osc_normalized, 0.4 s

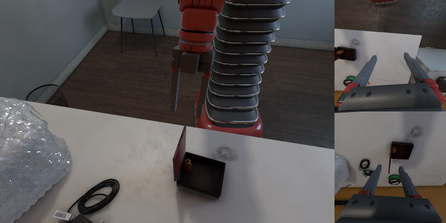R 714 -367 222, 34 -7 -94, 29 96 3, 50. L 713 37 291, 0 0 -100, 0 100 0, 80. Camera 1026 -393 569, -66 -4 -75, -4 100 -2

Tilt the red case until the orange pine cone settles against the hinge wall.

done
